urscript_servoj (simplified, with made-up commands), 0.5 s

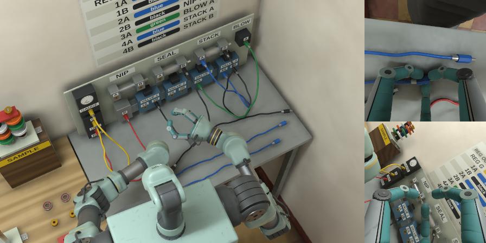R joints -4 22 4 118 102 -42 11, 492 -181 297, 76 65 10, 52 -69 51, 30, tips 0 -23 133, 20 11 132, -20 11 133. L joints 44 -3 -79 73 82 -111 60, 379 -82 3, -9 5 -99, -65 75 9, 15, tips 0 15 129, 14 -5 130, -14 -7 130. Torso joints 509. Base. Camera -351 115 1761, 47 -19 -86, -38 -92 -1
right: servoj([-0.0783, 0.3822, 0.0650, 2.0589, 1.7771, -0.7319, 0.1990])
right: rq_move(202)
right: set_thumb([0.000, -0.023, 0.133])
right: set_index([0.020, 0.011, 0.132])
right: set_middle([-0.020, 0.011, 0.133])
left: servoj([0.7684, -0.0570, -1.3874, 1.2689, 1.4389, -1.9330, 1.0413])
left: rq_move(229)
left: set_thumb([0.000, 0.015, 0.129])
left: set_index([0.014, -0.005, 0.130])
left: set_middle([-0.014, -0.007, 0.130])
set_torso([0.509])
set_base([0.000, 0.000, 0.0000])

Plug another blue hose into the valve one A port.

right: servoj([-0.0387, 0.4924, 0.0319, 2.2037, 1.4396, -0.8812, 0.3364])
right: set_thumb([0.000, -0.023, 0.132])
right: set_index([0.020, 0.012, 0.132])
right: set_middle([-0.020, 0.011, 0.132])
left: servoj([0.9044, -0.0042, -1.4022, 1.5155, 1.6475, -2.1277, 1.2194])
left: rq_move(255)
left: set_thumb([0.000, 0.012, 0.127])
left: set_index([0.004, -0.003, 0.125])
left: set_middle([-0.005, -0.003, 0.124])
set_base([0.000, 0.000, 0.0002])
